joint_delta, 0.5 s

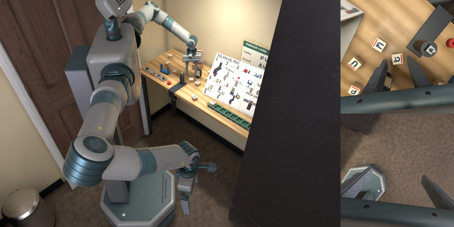R joints 2 109 -30 133 81 -54 56, 356 -506 285, 8 -2 -100, -26 -96 0, 128. L joints 40 79 -77 93 84 -53 -77, 418 584 66, 0 -9 -100, -100 0 0, 50. Torso joints 890. Base. Camera 316 -1027 1249, -3 71 -70, 100 0 -4

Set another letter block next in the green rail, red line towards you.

R500500499500499500500500 L500469462457499538490500 B500500500
